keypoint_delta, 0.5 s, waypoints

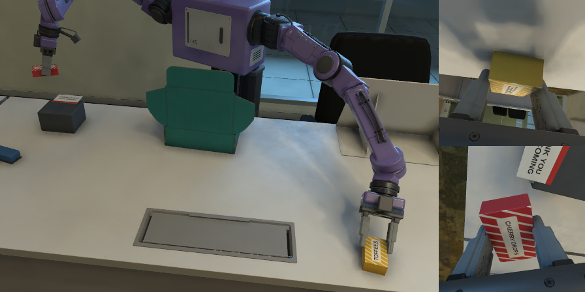R -595 571 1340, -24 97 -9, 34 0 -94, 49. L 406 713 674, -22 67 -71, 96 0 -29, 52. Base. Camera 1483, 2 55 84, 100 -4 0

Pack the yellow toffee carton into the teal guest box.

R552503468495499477518500499 L459427521504531532513532532 B500500500
